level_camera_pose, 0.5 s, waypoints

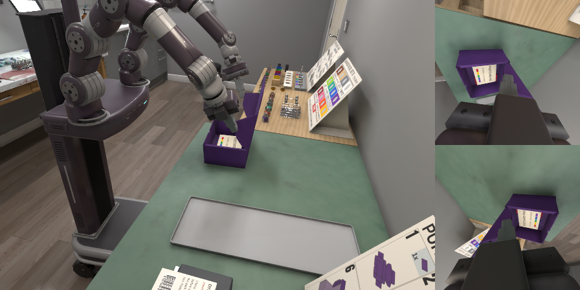R 69 393 780, 45 84 29, -89 43 14, 0. L 121 393 1077, 33 85 -42, 90 -41 -14, 0. Base. Camera 574, 2 51 86, 100 -5 0
R517598445545584529411543514000 L530598519533585458590459486000 B500500500

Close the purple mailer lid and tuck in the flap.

R529602435541588522409539515034 L544602525530589465592463486034
